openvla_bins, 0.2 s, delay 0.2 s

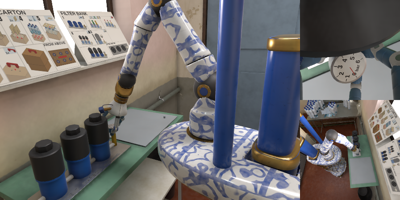R -177 131 1012, -32 86 39, -27 -48 84, 41, tips 0 -32 146, 21 12 145, -19 24 146. Base. Camera 541, -5 -94 -32

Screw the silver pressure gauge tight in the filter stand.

127 128 129 128 126 127 47 128 128 128 130 126 129 128 128 128 128 128 128
